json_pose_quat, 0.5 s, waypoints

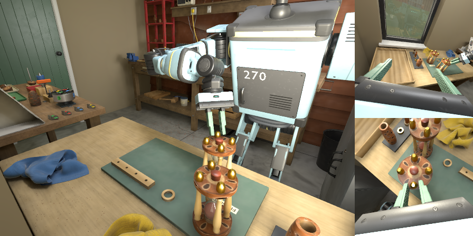R 474 -35 951, 34 36 -87, 73 -68 0, 26. L 297 481 1145, 87 -37 -32, -38 -92 3, 110. Base. Camera 962 191 1230, -72 -57 -40, -62 79 -1
{"right": {"position": [0.474, -0.035, 0.951], "rotation": [0.101, -0.885, -0.388, -0.236], "gripper": 0.026}, "left": {"position": [0.297, 0.481, 1.145], "rotation": [0.125, 0.800, -0.148, 0.568], "gripper": 0.110}, "base": [0.000, 0.000, 0.000]}

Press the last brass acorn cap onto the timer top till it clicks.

{"right": {"position": [0.478, -0.031, 0.971], "rotation": [0.101, -0.884, -0.391, -0.238]}, "left": {"position": [0.296, 0.481, 1.145], "rotation": [0.127, 0.799, -0.147, 0.569]}}
